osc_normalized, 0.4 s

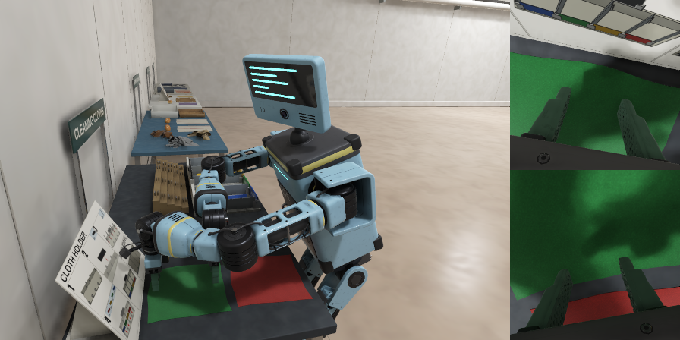R 407 121 38, 0 0 -100, 0 -100 0, 52. L 598 122 38, 0 -1 -100, 0 -100 1, 52. Base. Camera 503 1009 743, -23 -91 -34, -97 23 4

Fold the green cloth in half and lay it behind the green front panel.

[0.001, 0.008, -0.183, 0.000, 0.000, 0.000, 0.05, 0.001, 0.007, -0.188, 0.007, -0.005, 0.000, 0.05, 0.000, 0.000, 0.000]
